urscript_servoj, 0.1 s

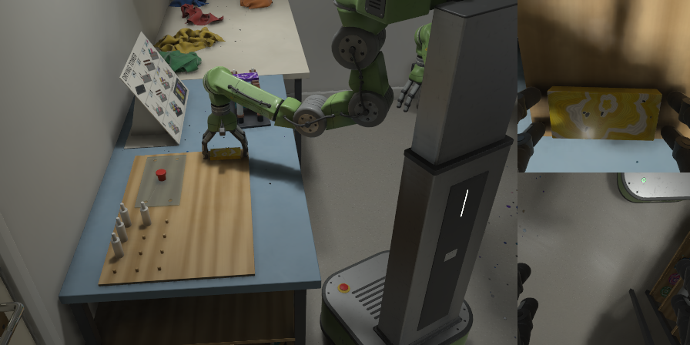R joints 24 -35 55 98 105 164 -8, 338 -310 22, 0 0 -100, 0 100 0, 126, tips 18 -74 147, 18 74 147, -18 74 147, -18 -74 147. L joints 38 -15 70 54 127 139 -26, 409 450 25, 0 0 -100, 42 91 0, 113, tips 18 65 146, 18 -65 146, -18 -65 147, -18 65 146. Torso joints 680. Base. Camera -830 936 887, 73 -35 -58, -47 -88 -5
servoj([0.4162, -0.6102, 0.9550, 1.7163, 1.8405, 2.8677, -0.1468]) # right
rq_move(0) # right
set_thumb([0.018, -0.074, 0.147]) # right
set_index([0.018, 0.074, 0.147]) # right
set_middle([-0.018, 0.074, 0.147]) # right
set_ring([-0.018, -0.074, 0.147]) # right
servoj([0.6578, -0.2689, 1.2151, 0.9448, 2.2201, 2.4202, -0.4476]) # left
rq_move(26) # left
set_thumb([0.018, 0.065, 0.146]) # left
set_index([0.018, -0.065, 0.146]) # left
set_middle([-0.018, -0.065, 0.147]) # left
set_ring([-0.018, 0.065, 0.146]) # left
set_torso([0.680])
set_base([0.000, 0.000, 0.0000])

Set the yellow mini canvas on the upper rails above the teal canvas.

rq_move(43) # left
set_thumb([0.018, 0.059, 0.146]) # left
set_index([0.018, -0.059, 0.146]) # left
set_middle([-0.018, -0.060, 0.147]) # left
set_ring([-0.018, 0.058, 0.146]) # left
